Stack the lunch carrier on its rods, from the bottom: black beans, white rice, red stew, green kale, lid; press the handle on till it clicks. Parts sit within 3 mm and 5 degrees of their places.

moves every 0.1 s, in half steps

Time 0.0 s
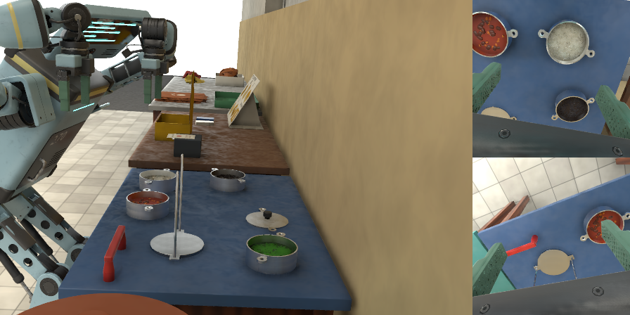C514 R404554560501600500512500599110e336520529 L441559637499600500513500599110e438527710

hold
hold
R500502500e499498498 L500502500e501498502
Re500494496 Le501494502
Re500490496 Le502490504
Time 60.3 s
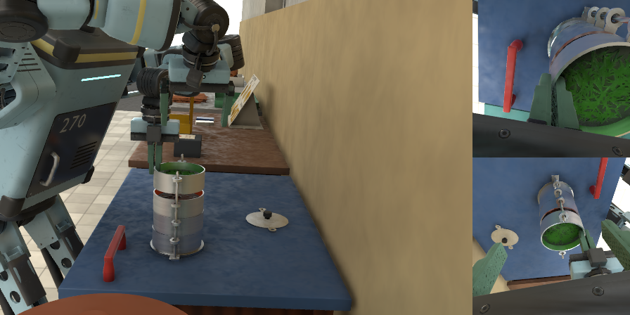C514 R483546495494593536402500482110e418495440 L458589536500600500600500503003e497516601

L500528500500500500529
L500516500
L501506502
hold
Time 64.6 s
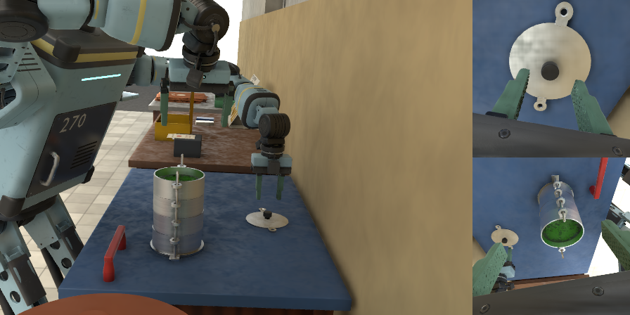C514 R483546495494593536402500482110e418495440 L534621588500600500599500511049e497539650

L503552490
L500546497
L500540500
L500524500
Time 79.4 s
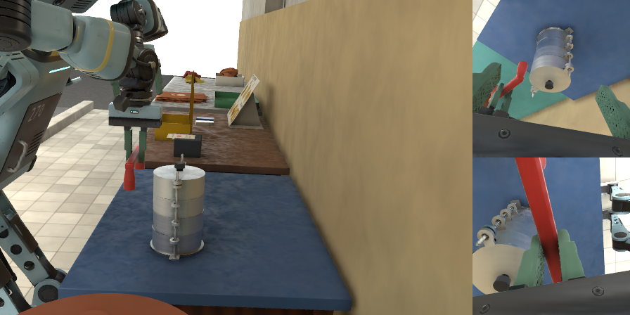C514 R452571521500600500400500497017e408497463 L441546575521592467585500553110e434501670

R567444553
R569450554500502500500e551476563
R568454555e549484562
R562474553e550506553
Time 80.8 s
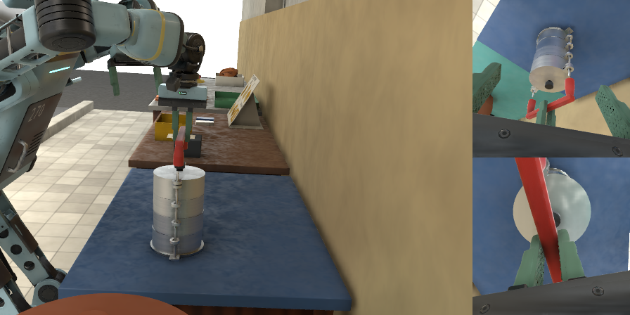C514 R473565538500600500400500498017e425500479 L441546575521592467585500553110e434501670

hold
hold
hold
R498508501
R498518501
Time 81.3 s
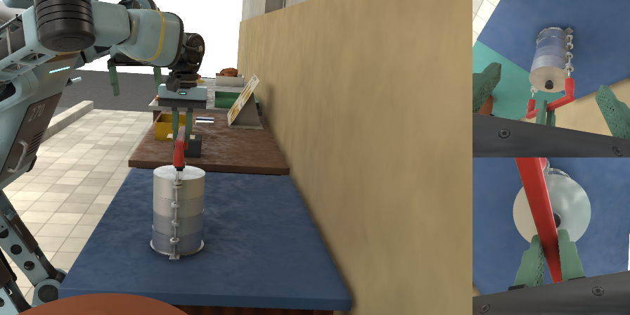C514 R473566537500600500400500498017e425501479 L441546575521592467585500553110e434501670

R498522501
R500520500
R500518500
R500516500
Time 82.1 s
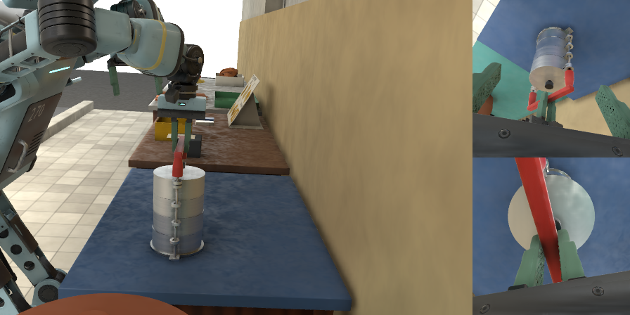C514 R473572538500600500400500498017e426503479 L441546575521592467585500553110e434501670

R500522500
R497528499
R497526499
R497528499
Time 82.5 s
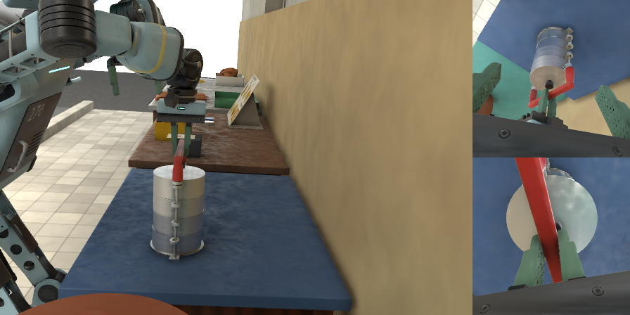C514 R473575538501600500400501498017e426504479 L441546575521592467585500553110e434501670

hold
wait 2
R499518498
R499508498
R499500498
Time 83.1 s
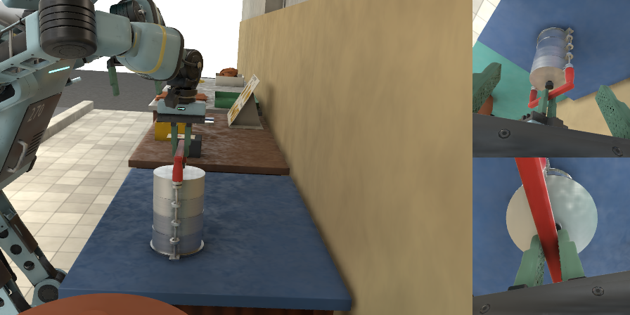C514 R473575538501600500400501498017e426504479 L441546575521592467585500553110e434501670

R499492498
hold
R498490501
hold
hold
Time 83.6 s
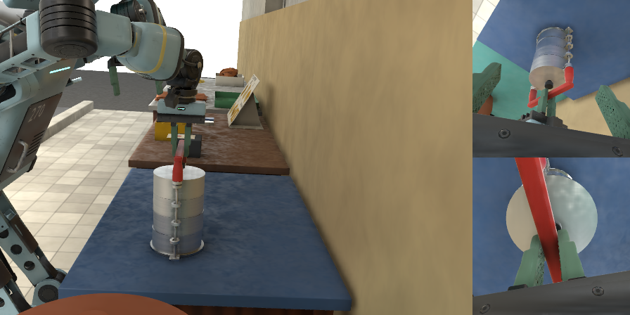C514 R473575538500600500400500498017e426503479 L441546575521592467585500553110e434501670

R500492500501500502540
R500492500501500502540
R498492501501500502540
R497500499499500503529
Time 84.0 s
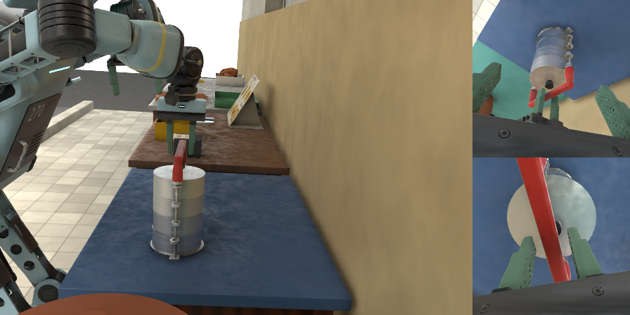C514 R473573538500600500400500498045e426503479 L441546575521592467585500553110e434501670

hold
R500502500500500500500
R500498500
R500482500
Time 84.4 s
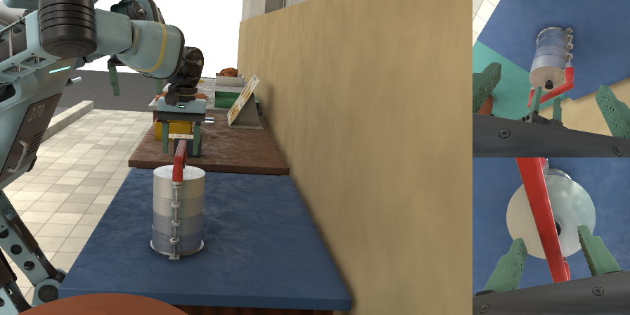C514 R473573538500600500400500498060e426503479 L441546575521592467585500553110e434501670

R501462497
R500440487
R499428473e477482483
R500436445
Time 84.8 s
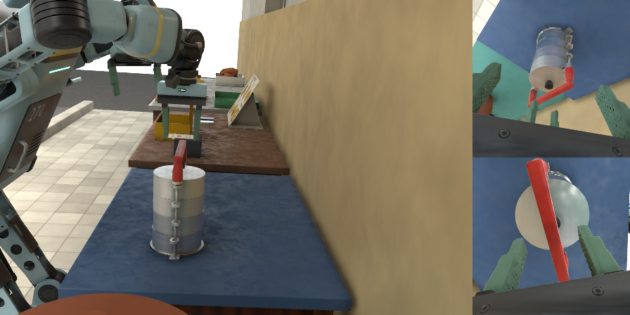C514 R473561535500600500400500498060e423499477 L441546575521592467585500553110e434501670

R501454417
R502464406
R502472413
R502480432
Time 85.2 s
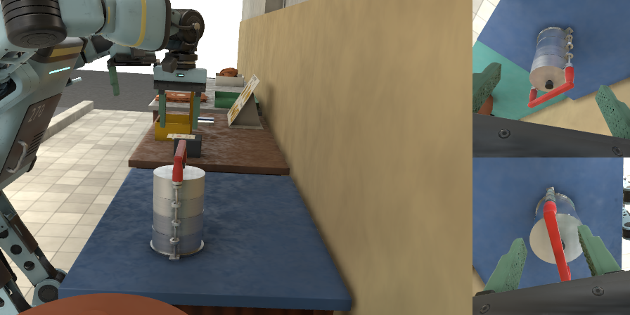C514 R473553517500600501400500498060e414499467 L441546575521592467585500553110e434501670

R500484451
R500492475
hold
hold
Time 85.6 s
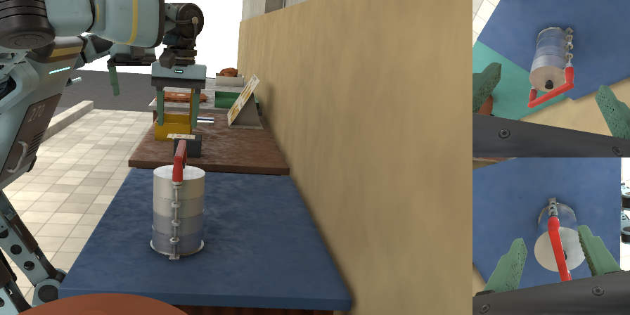C514 R473551510500600500400500498060e411500464 L441546575521592467585500553110e434501670

hold
R500500500
hold
hold
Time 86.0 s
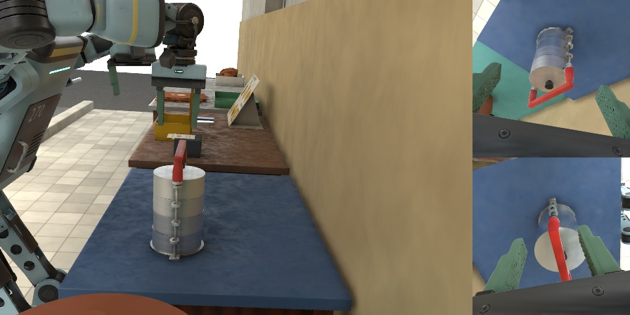C514 R473551510500600500400500498060e411500464 L441546575521592467585500553110e434501670

hold
hold
hold
hold
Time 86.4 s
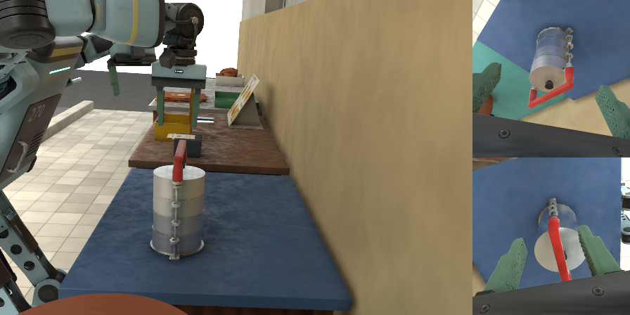C514 R473551510500600500400500498060e411500464 L441546575521592467585500553110e434501670

done
